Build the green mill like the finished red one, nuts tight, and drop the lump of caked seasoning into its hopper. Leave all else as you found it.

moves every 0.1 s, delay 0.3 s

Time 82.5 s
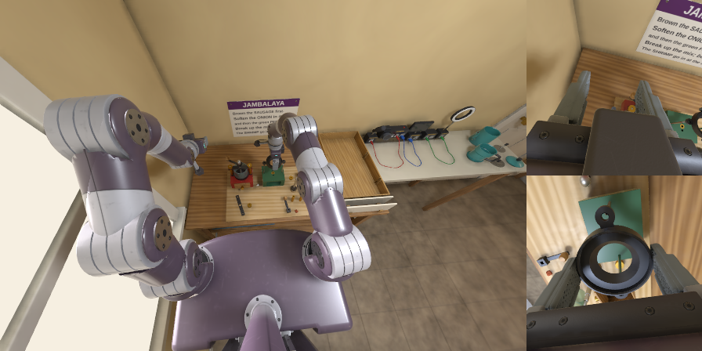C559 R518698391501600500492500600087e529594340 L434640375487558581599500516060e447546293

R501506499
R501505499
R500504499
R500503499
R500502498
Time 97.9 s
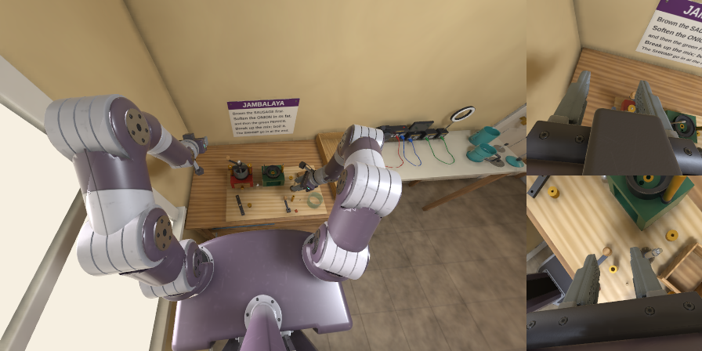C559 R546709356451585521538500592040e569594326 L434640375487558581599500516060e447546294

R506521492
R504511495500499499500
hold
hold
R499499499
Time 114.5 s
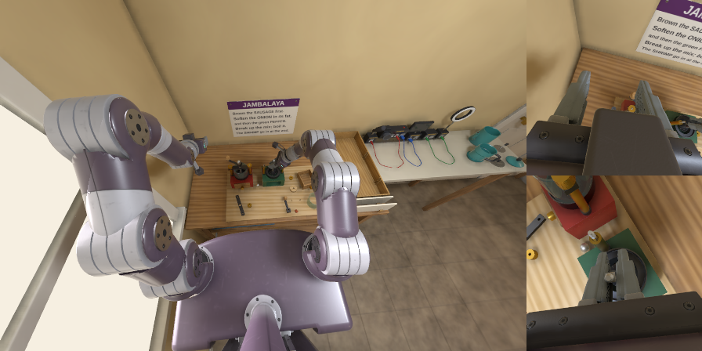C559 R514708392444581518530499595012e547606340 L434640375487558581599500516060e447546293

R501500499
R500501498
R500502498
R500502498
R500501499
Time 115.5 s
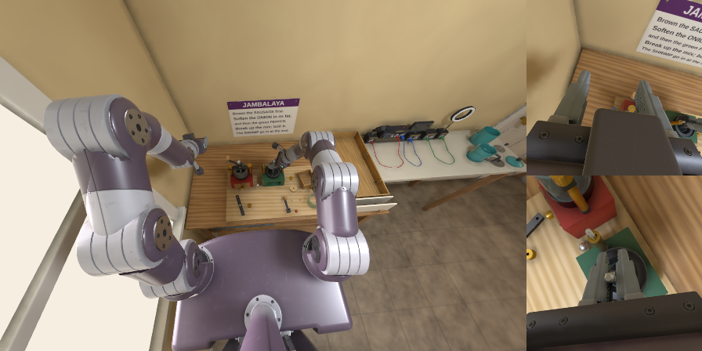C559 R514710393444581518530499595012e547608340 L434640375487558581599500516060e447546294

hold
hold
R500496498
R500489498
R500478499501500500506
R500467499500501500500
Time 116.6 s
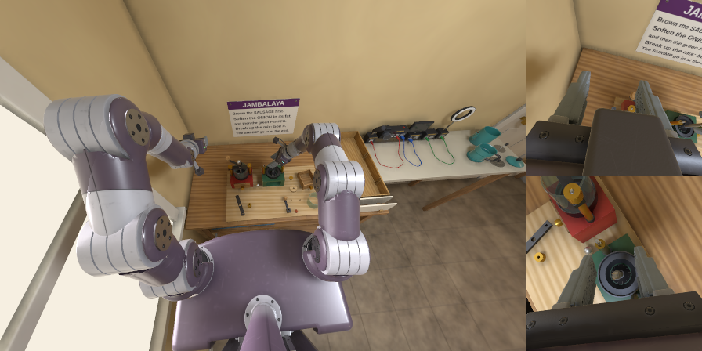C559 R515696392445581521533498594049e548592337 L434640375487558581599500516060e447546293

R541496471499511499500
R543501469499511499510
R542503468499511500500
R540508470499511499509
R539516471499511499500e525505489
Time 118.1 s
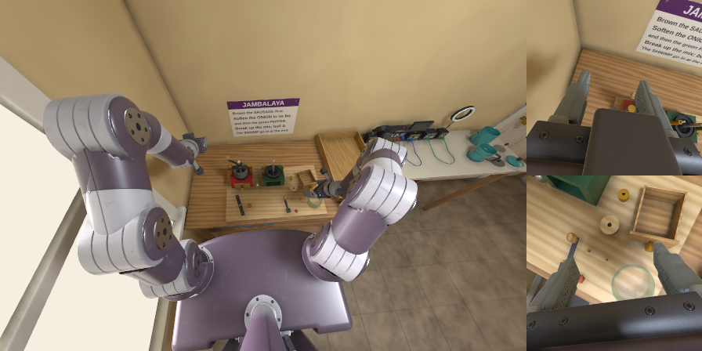C559 R571712353466582546580500560094e584598315 L434639375487558581599500516060e447546294

R509508492500504499500
R503502496
hold
hold
hold
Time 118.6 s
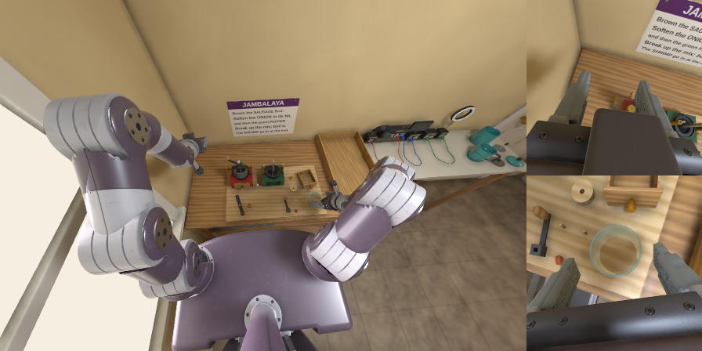C559 R580721346472583549586500550094e589605310 L434639375487558581599500516060e447546294

R499504501
R497510504
R494517507
R493521509
R493521509
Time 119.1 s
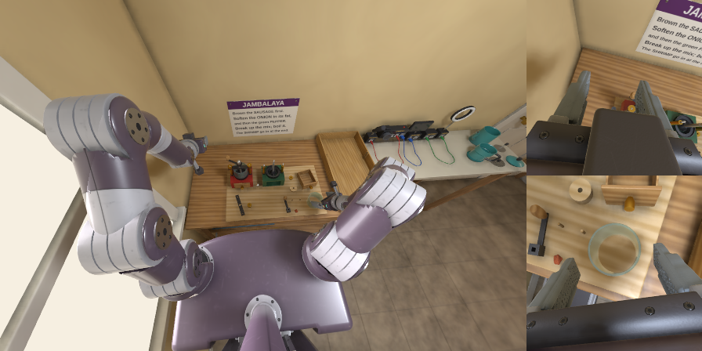C559 R580722347472583549586499550094e589607311 L434639375487558581599500516060e447546294

R494517507
R496511504
R498505502
R499502500
hold
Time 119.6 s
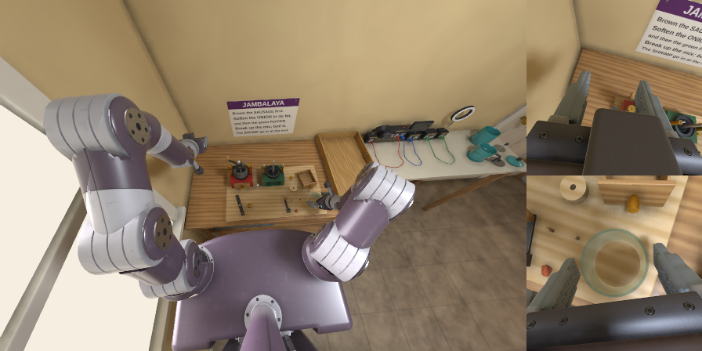C559 R577733351472583549586500550094e586617314 L434639375487558581599500516060e447546294

hold
R499499499500500500496
hold
R500499499500500500496
hold
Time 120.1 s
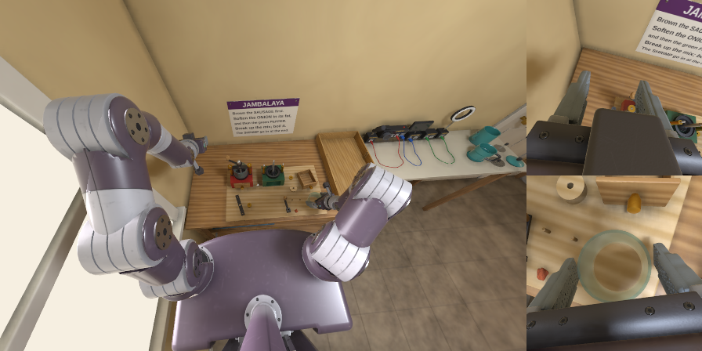C559 R577734352472583549586499550092e586618314 L434639375487558581599500516060e447546294

R499499499500500500496
hold
R499499499500500500496
hold
R500499499500500500496
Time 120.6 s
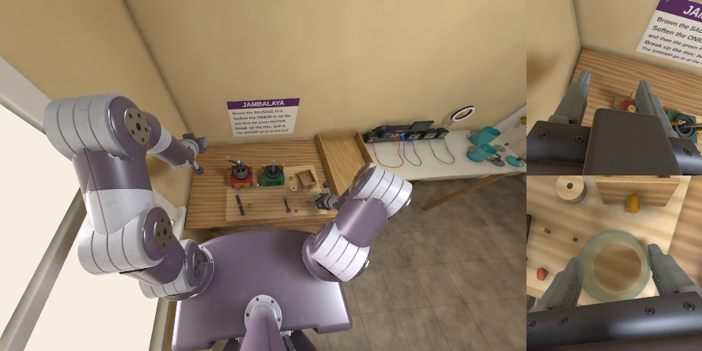C559 R577734352472583549586500550082e586618315 L434639375487558581599500516060e447546294

hold
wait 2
R499492499
R499484499
R496473502500499500500
R492464504500498500500
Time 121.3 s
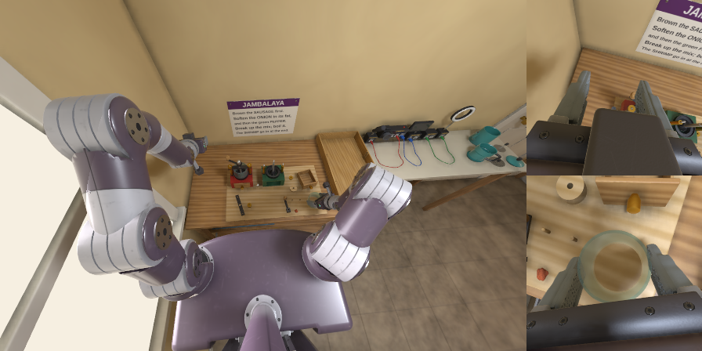C559 R577734352472583549586500550079e586617314 L434639375487558581599500516060e447546294

R484459509500495500500
R477458514500493500500
R471460518500491500500
R467461520500490501500
R466462521501489501500
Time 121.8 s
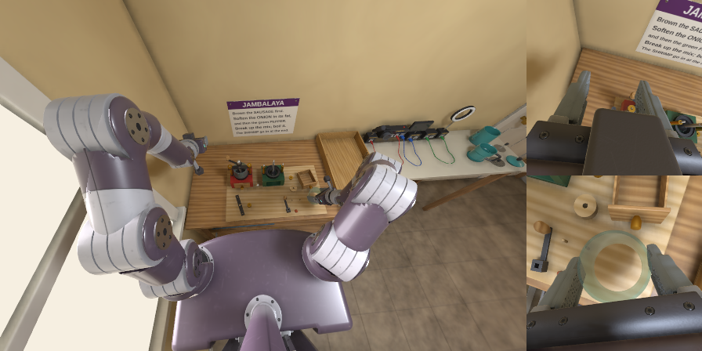C559 R573717355471583547584499554079e581600317 L434639375487558581599500516060e447546294

R466461521501489501500
R466461521500490501500
R466462521500490501500
R466464521500489501500
R465467522500489500500
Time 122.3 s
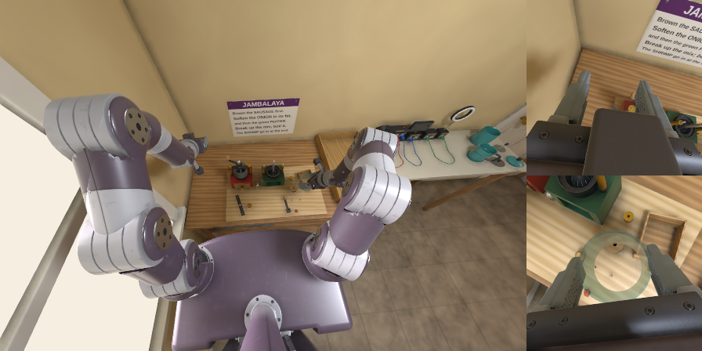C559 R556697366463583542573499568079e568582321 L434639375487558581599500516060e447546294

R462474524500490500500
R460482526501490501500
R458490527501490501500
R458496527500490501500
R462503525500492500500
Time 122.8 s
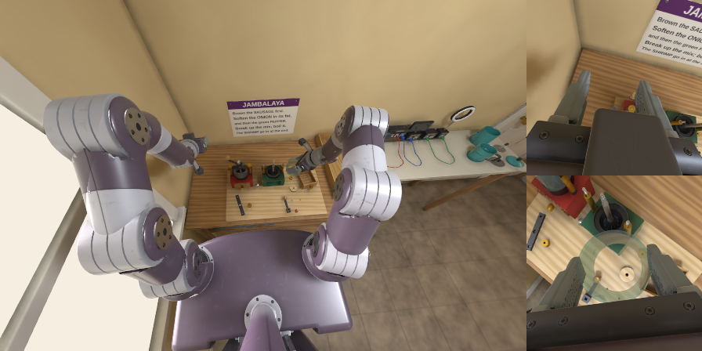C559 R537682378456583534560499580079e556573326 L434639375487558581599500516060e447546294

R470509520501494500500
R480517512501496501500
R490525506501497501500
R496531502
R500534500
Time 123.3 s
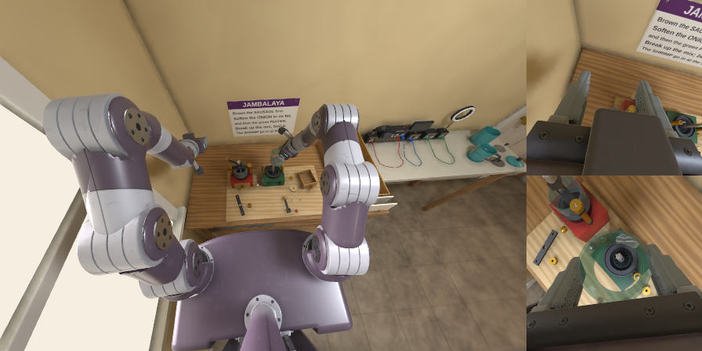C559 R519683391451583526547500588079e547581334 L434639375487558581599500516060e447546293

R501533499
R501530498
R501521498
R501513499
R501506499
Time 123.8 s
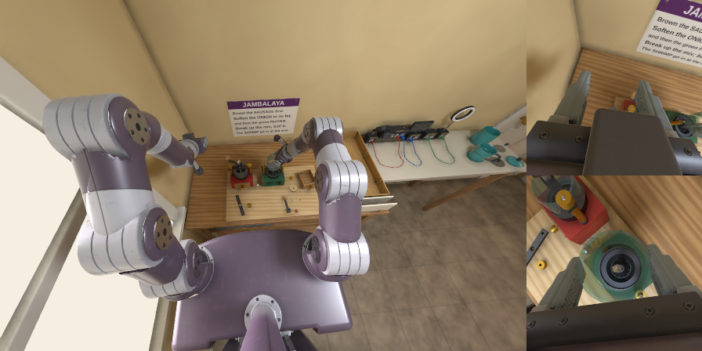C559 R516700392450583525545500589079e546596338 L434639375487558581599500516060e447546293

hold
hold
hold
R501501498
R501504498
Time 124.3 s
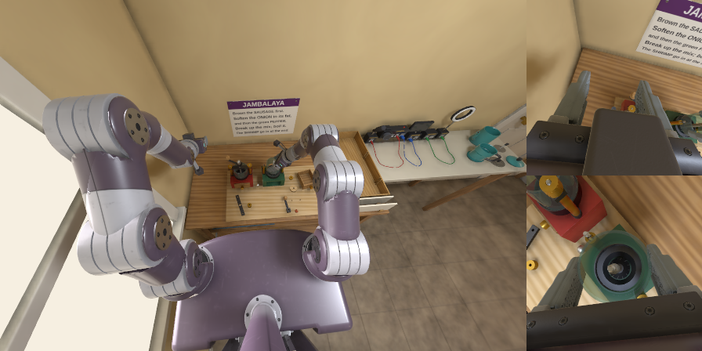C559 R517705392450583526545499589079e546599339 L434639375487558581599500516060e447546293

R501508499
R501511499
R501510499
R500508498
R500506499
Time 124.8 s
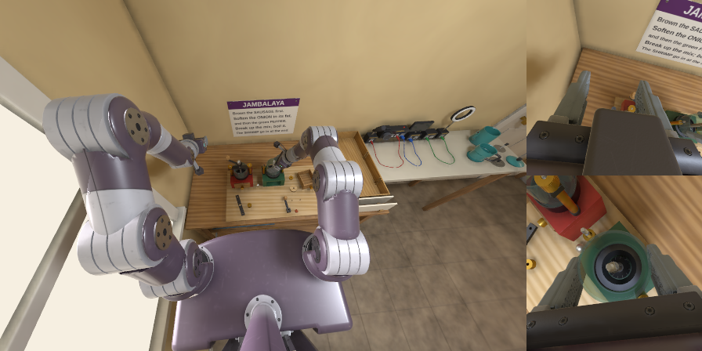C559 R517708392450583526545499589079e546603339 L434639375487558581599500516060e447546293

R500505498
R500503498
R500502499
hold
hold
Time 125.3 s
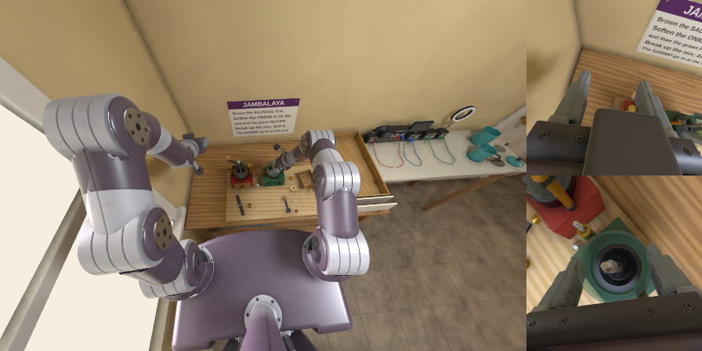C559 R517712392450583526546499589079e546606339 L434639375487558581599500516060e447546293

hold
hold
R500500499
R500501499
hold
R500500498
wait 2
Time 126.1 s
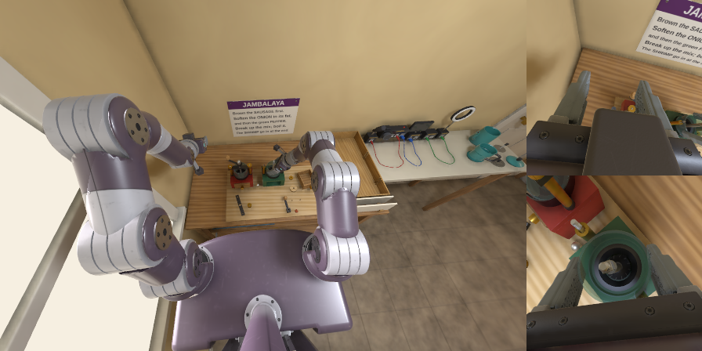C559 R517713392450583526546499589079e546607339 L434639375487558581599500516060e447546293

R500500499500500500515
hold
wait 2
R500495499
R500489498
R500480498501498499496
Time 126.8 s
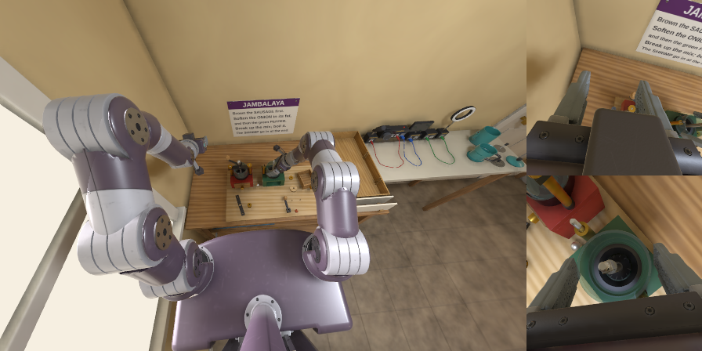C559 R517714392450583526546500589094e546607339 L434639375487558581599500516060e447546293

R498470497502496497500
R495462493503491493496
R490458489505484489500
R485461485506476486496
R481468480507471483500
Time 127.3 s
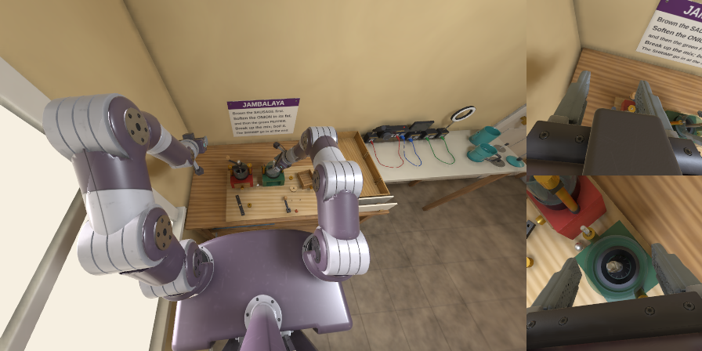C559 R516704391452584526542496591086e544595337 L434639375487558581599500516060e447546293

R477477476507468482496
R473487473505468482500
R470496470504466483496
R469504470503466484500
R471512471501465486496
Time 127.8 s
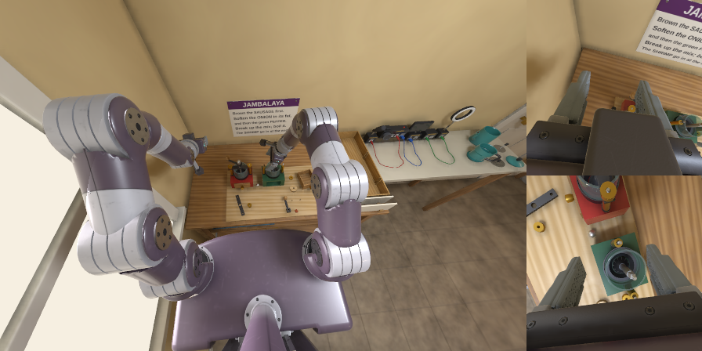C559 R507688382467593517493479598078e532577331 L434639375487558581599500516060e447546294

R474521473500465487500
R476528475499465488496
R477532477499464489500
R478533477499464491496
R478534477499464493500
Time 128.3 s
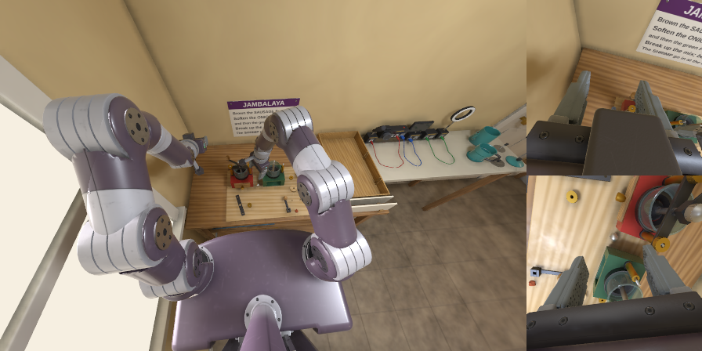C559 R492694368487599506432487572066e515582328 L434639375487558581599500516060e448546294

R477535477500464495496
R476535478500464498500
R476534478500465500496
R478530481500468501500
R483524485500474501496
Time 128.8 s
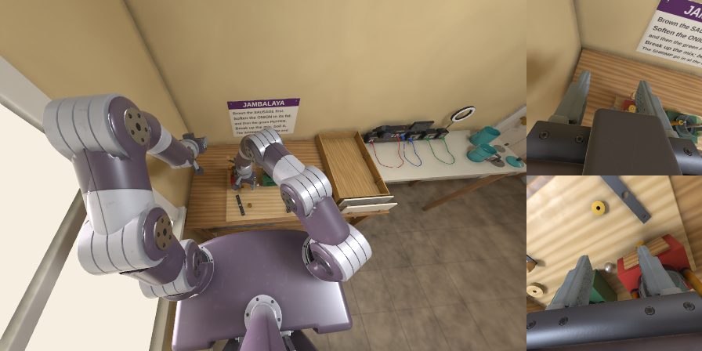C559 R479713356500600500401500514058e500599325 L434639375487558581599500516060e448546294

R488517489501482501500
R494509493501490501496
R498502497500496501500
hold
hold
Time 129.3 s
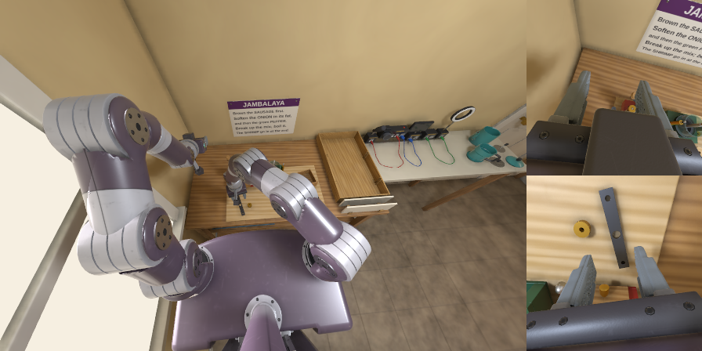C559 R469726349501600501406501467046e494610321 L434639375487558581599500516060e448546294

hold
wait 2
R502499499
R503499499
hold
hold
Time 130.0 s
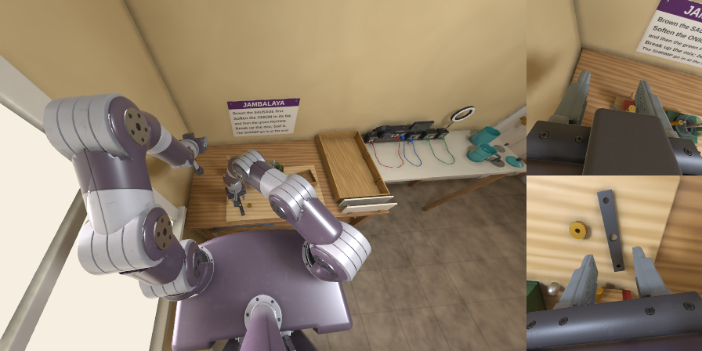C559 R469727348500600500406500466046e494610321 L434639375487558581599500516060e448546294

hold
R500505499
R500511499
R500520500
R499525501
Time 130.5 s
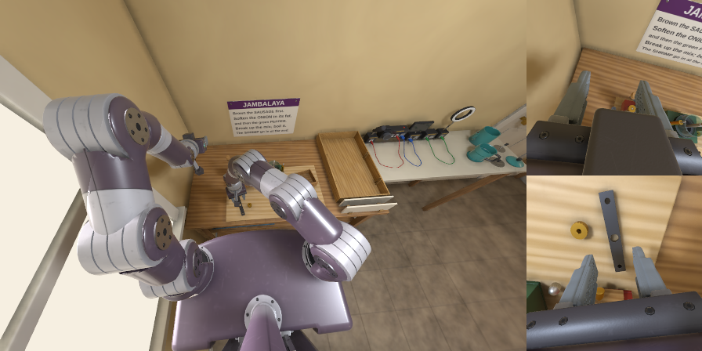C559 R469727349500600500406500466046e494611321 L434639375487558581599500516060e448546294

R500526500
R500521500
R501514499
R501507499
R501503500
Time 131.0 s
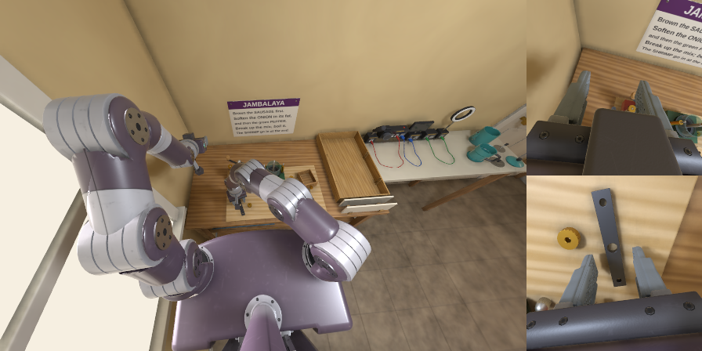C559 R469740349500600500406500466046e494624321 L434639375487558581599500516060e448546294

hold
hold
R501498499500501500461
hold
hold
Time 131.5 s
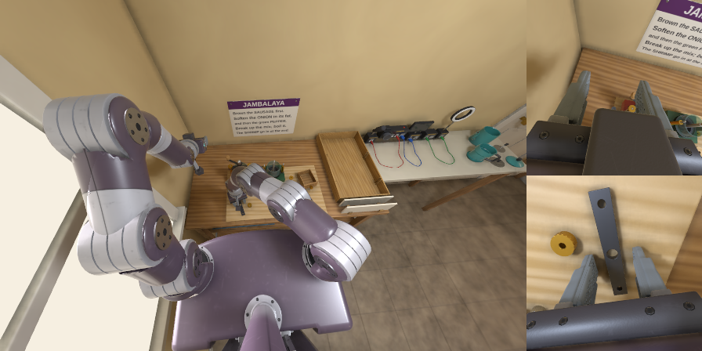C559 R469742349500600500406500466046e495627320 L434639375487558581599500516060e448546294

hold
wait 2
R501493499500499500500
R502484500500498500500
R508473502500495500500
R515465504500491500500
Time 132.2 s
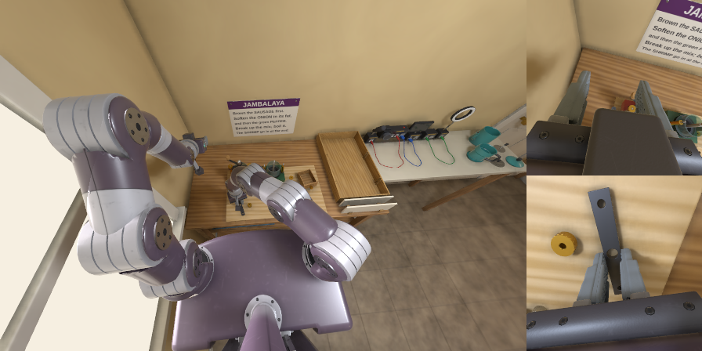C559 R469742349500600500406500466020e495625320 L434639375487558581599500516060e448546294

R525460507500485500500
R533458510500480500500
R536460514499476500500
R536461518499475499500
R536463522500475499500
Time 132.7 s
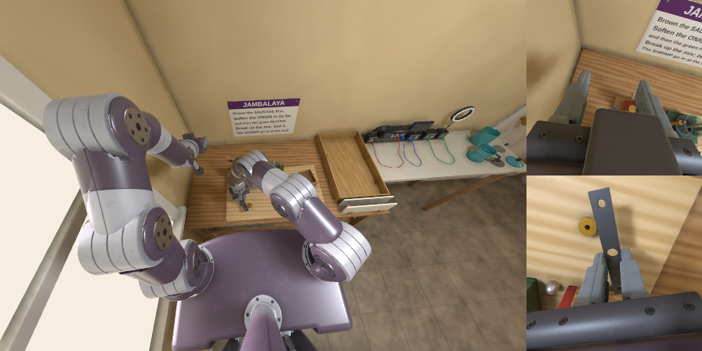C559 R476726352499600501413500450020e500605325 L434639375487558581599500516060e448546294

R534464526500475499500
R533465530500475499500
R532466532500475499500
R531467534500474500500
R529468537500475500500
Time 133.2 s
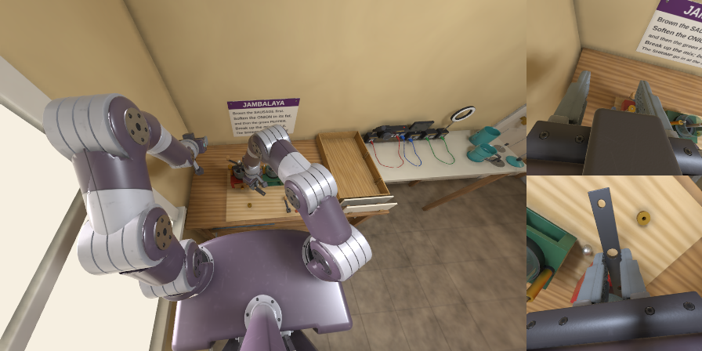C559 R494706363500600500444500417020e513589330 L434639375487558581599500516060e447546294

R527470538500476500500
R525473537500476500500
R522480532501479500500
R517491524501485499500
R510502515501491499500
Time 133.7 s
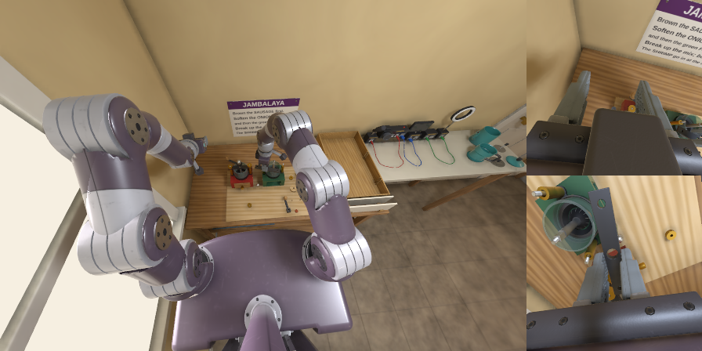C559 R509690382499600500486500401020e525584335 L434639375487558581599500516060e447546293

R505511506500495500500
R502513501
R501511499
R500507498
R500504498
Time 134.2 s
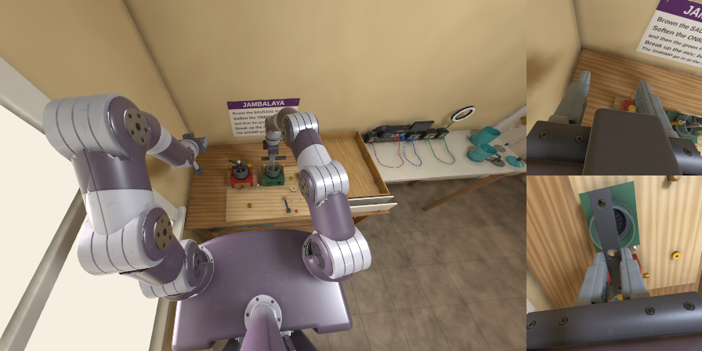C559 R516690391500600500507500400020e528590338 L434639375487558581599500516060e447546293

hold
hold
hold
hold
hold
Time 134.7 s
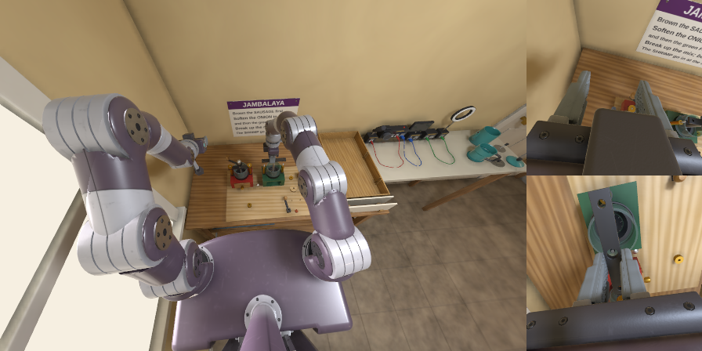C559 R515693391500600500507500400020e528592338 L434639375487558581599500516060e447546293

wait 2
R500500498
R501502498
R501504498
R501504499
R501504499
R501504499
R501504499
R500504499
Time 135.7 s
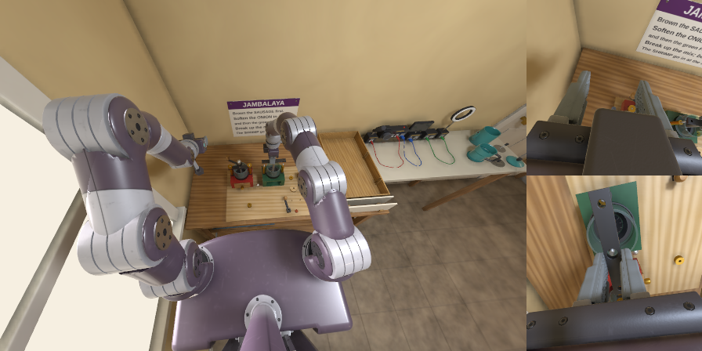C559 R516695391500600500507500400020e528594339 L434639375487558581599500516060e447546293

R500504499
R500504498
hold
R501500498
hold
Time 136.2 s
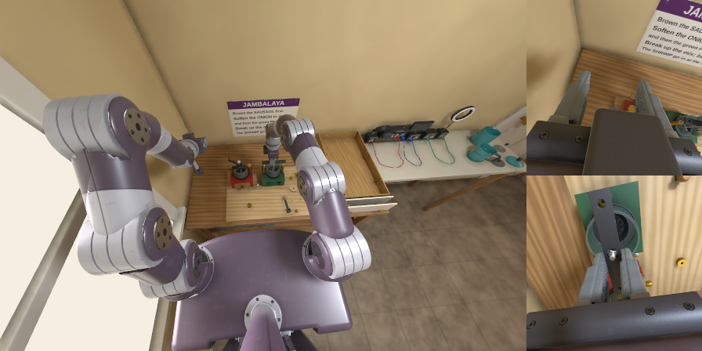C559 R516698391500600500507500400020e528596339 L434639375487558581599500516060e447546293

hold
R500499499
hold
R501499499
hold
R501500499
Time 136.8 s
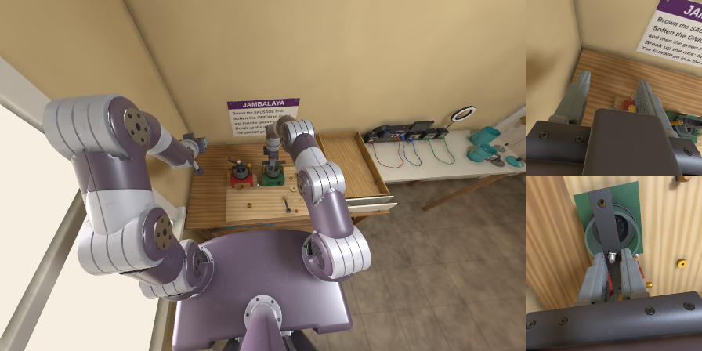C559 R516699391500600500507500400020e528596339 L434639375487558581599500516060e447546293

R501501499
R501502499
hold
R500499499
hold
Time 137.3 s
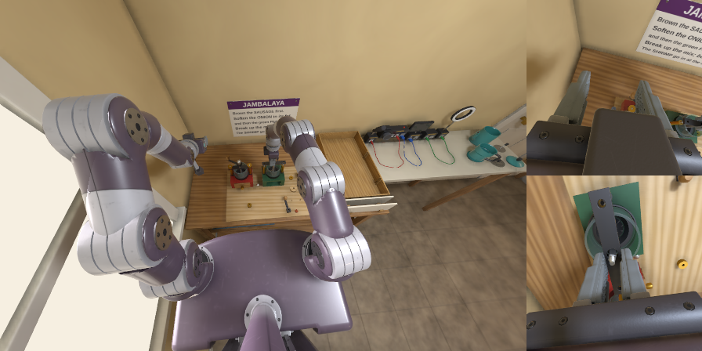C559 R516700391500600500507500400020e528597339 L434639375487558581599500516060e447546293

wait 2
R500499499
R500500499
R500501499
R501502499
R501503499
R501504498
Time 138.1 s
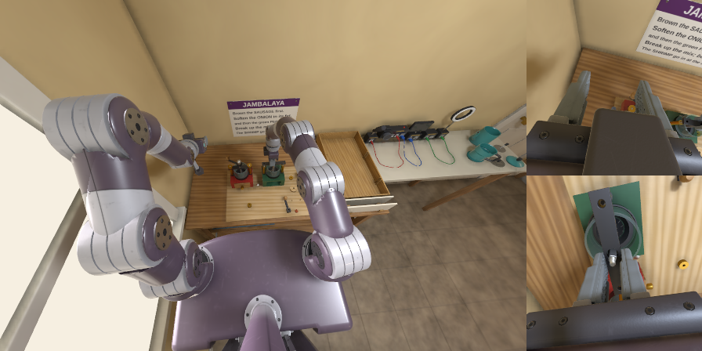C559 R516701391500600500507500400020e528598340 L434639375487558581599500516060e447546293

R500504498
R500504499
R500503499
R501503499
R501504499
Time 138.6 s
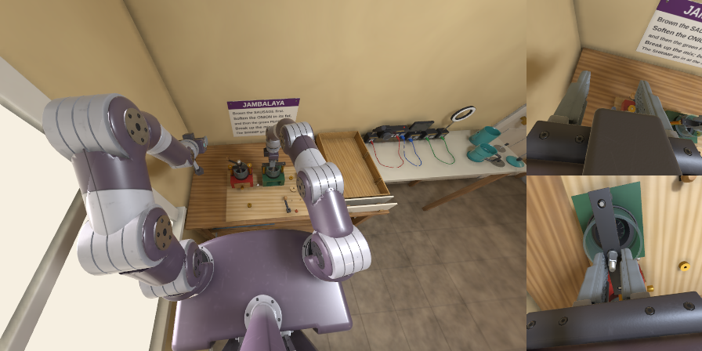C559 R516703391500600500507500400020e528600340 L434639375487558581599500516060e447546293

R500504499
R500503499
R500503499
R501502498
hold
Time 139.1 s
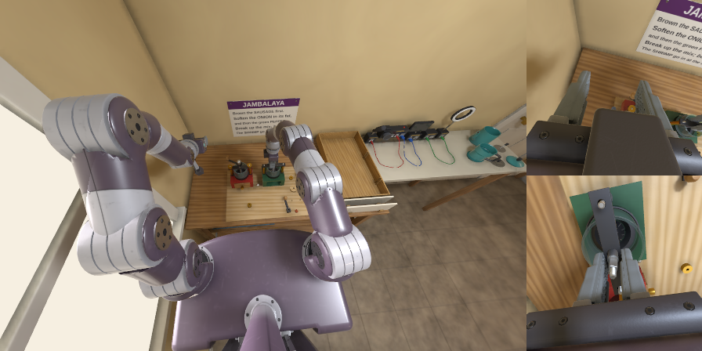C559 R516706391500600500507500400020e528602340 L434639375487558581599500516060e447546293

hold
R500500499500500500500
R500500499500500500514
hold
hold
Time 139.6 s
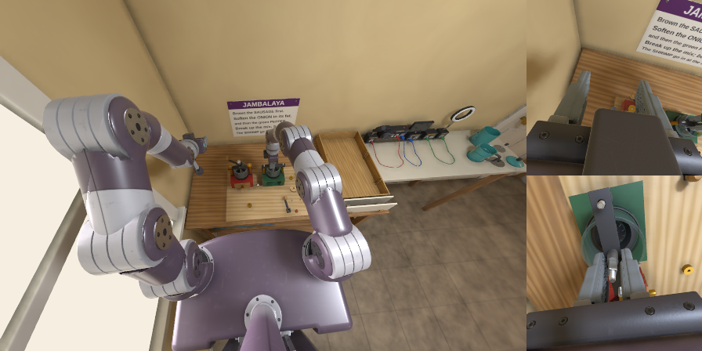C559 R516707391500600500507500400020e528603340 L434639375487558581599500516060e447546294

hold
R501495498
R501489498
R500477499500500500503
R500464498
R496460493
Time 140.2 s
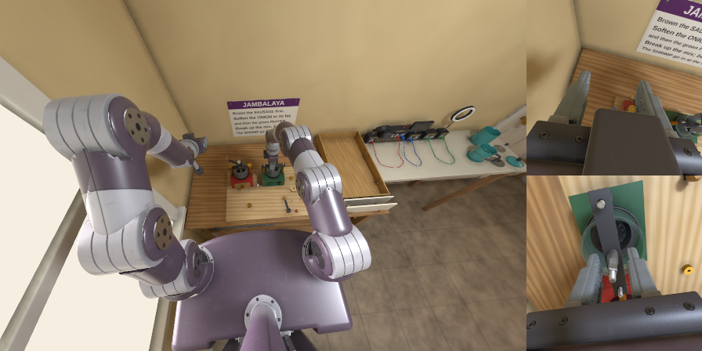C559 R516706391500600500507500400034e528601340 L434639375487558581599500516060e447546293

R490465484500499500500
R483475474499499500505
R476485464499498500500
R473499459
R473509458
